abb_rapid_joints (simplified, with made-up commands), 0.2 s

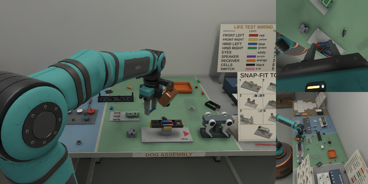R joints 11 -11 115 0 76 99, 526 -89 116, 0 0 -100, 94 -35 0, 43. Camera -208 -238 616, 84 24 -48, 27 -96 0
MoveAbsJ [10.9,-11.2,115.5,0.2,75.6,99.4], v10, fine, tool0;
g_MoveTo 43.5;

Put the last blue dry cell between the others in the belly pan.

MoveAbsJ [13.9,-11.2,115.4,0.2,75.5,117.2], v150, fine, tool0;
g_MoveTo 39.6;
